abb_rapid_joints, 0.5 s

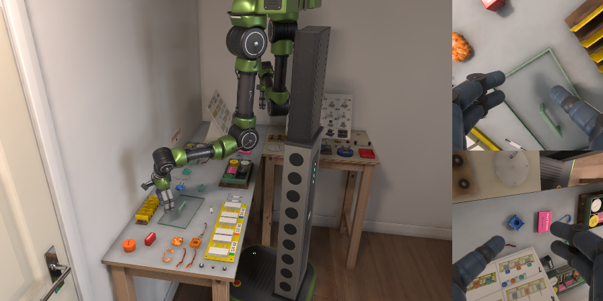R joints 56 -6 126 -6 -101 -163, 253 -473 251, -9 33 -94, -24 91 35, 48, tips 0 -33 145, 12 32 146, -12 32 147. L joints 53 -5 96 33 -89 96, 326 478 90, -11 5 -99, 85 -51 -13, 48, tips 0 33 145, 12 -32 147, -12 -32 146. Torso joints 832. Base. Camera -422 1431 893, 40 -81 -42, -90 -43 -1
T_ROB_R: MoveAbsJ [56.4,-5.8,125.8,-6.2,-101.0,-163.5], vmax, fine, tool0;
T_ROB_R: g_MoveTo 48.1;
T_ROB_R: Set_thumb [0.0,-33.1,145.3];
T_ROB_R: Set_index [11.5,31.9,146.3];
T_ROB_R: Set_middle [-11.5,32.4,146.7];
T_ROB_L: MoveAbsJ [53.1,-4.5,96.3,32.6,-88.8,96.5], vmax, fine, tool0;
T_ROB_L: g_MoveTo 48.0;
T_ROB_L: Set_thumb [0.0,33.2,145.3];
T_ROB_L: Set_index [11.5,-31.9,146.6];
T_ROB_L: Set_middle [-11.5,-31.8,146.5];
Set_torso [831.9];
Set_base [0.0,0.0,0.0];

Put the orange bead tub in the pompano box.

T_ROB_R: MoveAbsJ [56.3,-5.8,125.8,-6.3,-101.0,-163.5], vmax, fine, tool0;
T_ROB_R: g_MoveTo 48.4;
T_ROB_R: Set_thumb [0.0,-33.4,145.3];
T_ROB_R: Set_index [11.5,32.2,146.3];
T_ROB_R: Set_middle [-11.5,32.4,146.6];
T_ROB_L: MoveAbsJ [63.6,15.8,70.4,40.0,-81.9,93.7], vmax, fine, tool0;
T_ROB_L: Set_thumb [0.0,33.4,145.3];
T_ROB_L: Set_index [11.5,-31.8,146.6];
T_ROB_L: Set_middle [-11.5,-32.0,146.5];
Set_base [0.1,-0.1,0.0];
